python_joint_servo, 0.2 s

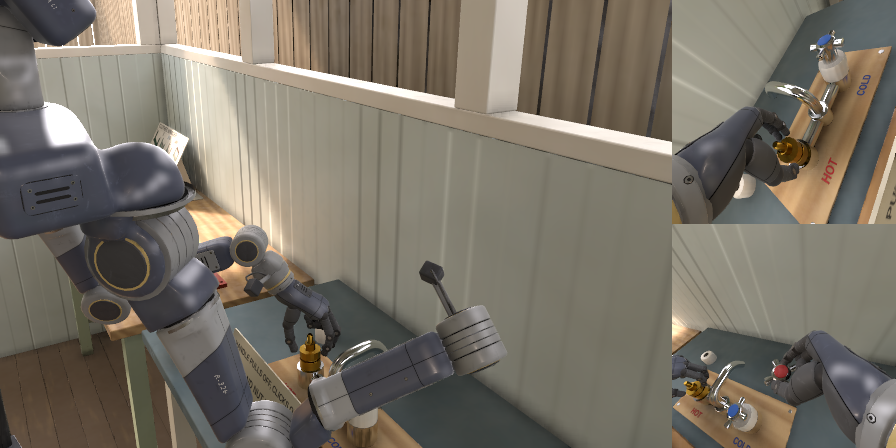R joints 53 30 -9 88 60 -97 -2, 480 -347 220, 8 71 -70, 99 -11 0, 12, tips 16 28 124, 16 64 125, 6 45 62, -10 43 55, -22 42 51. L joints 8 27 -48 89 24 -70 -6, 469 -49 94, 0 0 -100, -67 74 0, 46, tips 15 -16 124, 24 -77 125, 6 -77 125, -10 -40 66, -21 -40 59. Torso joints 710. Base. Camera -197 -841 740, 64 69 -35, 73 -68 0
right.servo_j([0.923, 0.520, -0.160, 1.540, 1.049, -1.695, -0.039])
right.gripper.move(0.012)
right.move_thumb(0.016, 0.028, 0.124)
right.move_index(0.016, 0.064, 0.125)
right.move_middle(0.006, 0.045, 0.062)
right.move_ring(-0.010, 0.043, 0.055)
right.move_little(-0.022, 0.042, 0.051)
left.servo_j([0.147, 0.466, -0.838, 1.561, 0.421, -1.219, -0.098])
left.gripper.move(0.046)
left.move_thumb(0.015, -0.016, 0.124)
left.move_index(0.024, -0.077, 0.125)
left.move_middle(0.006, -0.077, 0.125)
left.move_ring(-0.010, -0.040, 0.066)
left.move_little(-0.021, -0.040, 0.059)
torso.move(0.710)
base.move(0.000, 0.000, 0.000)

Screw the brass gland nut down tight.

right.servo_j([0.923, 0.521, -0.160, 1.538, 1.048, -1.694, -0.038])
right.gripper.move(0.000)
right.move_thumb(0.021, 0.066, 0.107)
right.move_index(0.022, 0.027, 0.105)
right.move_ring(-0.010, 0.042, 0.055)
right.move_little(-0.021, 0.042, 0.051)
left.servo_j([0.004, 0.419, -0.804, 1.600, 0.037, -1.293, 0.447])
left.move_thumb(0.015, -0.015, 0.124)
